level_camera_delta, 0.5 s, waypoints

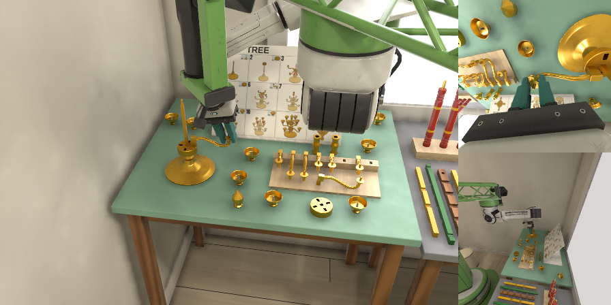R -28 632 943, 25 96 13, -95 21 25, 20. Base. Camera 765, -2 59 81, 100 4 0

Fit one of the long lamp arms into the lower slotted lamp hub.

R500515500500500500480
